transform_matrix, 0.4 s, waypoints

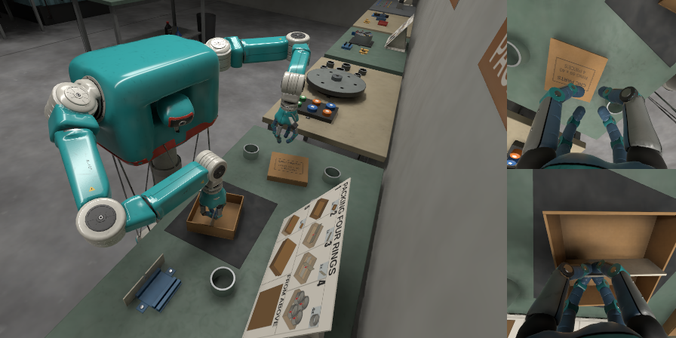R 357 -104 54, 1 5 -100, 33 94 5, 1, tips 0 -7 122, 7 0 123, 0 7 122, -7 0 122. L 380 258 182, 0 0 -100, 0 -100 0, 32, tips 0 22 123, 23 0 123, 0 -23 123, -23 0 123. Base. Camera 751 -544 766, -39 65 -65, 81 58 9
right matrix: -0.944 0.329 0.007 0.357 0.329 0.943 0.049 -0.104 0.009 0.049 -0.999 0.054; gripper: 0.001; thumb: 0.000 -0.007 0.122; index: 0.007 0.000 0.123; middle: 0.000 0.007 0.122; ring: -0.007 0.000 0.122
left matrix: 1.000 0.001 0.000 0.380 0.001 -1.000 -0.002 0.258 0.000 0.002 -1.000 0.182; gripper: 0.032; thumb: 0.000 0.022 0.123; index: 0.023 0.000 0.123; middle: 0.000 -0.023 0.123; ring: -0.023 0.000 0.123
base: 0.000 0.000 0.000

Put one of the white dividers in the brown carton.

right matrix: -0.944 0.329 0.008 0.358 0.329 0.943 0.049 -0.104 0.009 0.049 -0.999 0.044; gripper: 0.000; thumb: 0.000 0.014 0.106; index: -0.026 0.000 0.093; middle: 0.000 -0.025 0.093; ring: 0.024 0.000 0.094
left matrix: 1.000 0.000 -0.001 0.380 0.000 -1.000 0.000 0.258 -0.001 0.000 -1.000 0.182; index: 0.022 0.000 0.123; middle: 0.000 -0.022 0.123; ring: -0.022 0.000 0.123
